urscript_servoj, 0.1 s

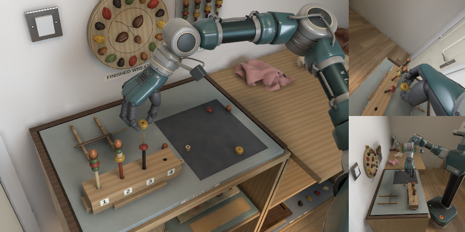R joints 123 43 -112 94 124 -54 -17, 558 -66 227, 0 0 -100, 49 87 0, 19, tips 15 29 124, 24 63 125, 6 63 125, -10 42 56, -22 41 51. Torso joints 579. Base. Camera 224 427 785, 33 -66 -67, -87 -49 5
servoj([2.1425, 0.7477, -1.9467, 1.6433, 2.1563, -0.9506, -0.2983])
rq_move(206)
set_thumb([0.015, 0.029, 0.124])
set_index([0.024, 0.063, 0.125])
set_middle([0.006, 0.063, 0.125])
set_ring([-0.010, 0.042, 0.056])
set_little([-0.022, 0.041, 0.051])
set_torso([0.579])
set_base([0.000, 0.000, 0.0000])

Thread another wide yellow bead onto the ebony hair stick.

servoj([2.1403, 0.7494, -1.9482, 1.6510, 2.1532, -0.9446, -0.2939])
rq_move(245)
set_thumb([0.016, 0.039, 0.121])
set_index([0.023, 0.058, 0.124])
set_middle([0.006, 0.059, 0.123])
set_ring([-0.011, 0.042, 0.056])
set_little([-0.021, 0.041, 0.051])
set_base([0.000, 0.000, -0.0001])
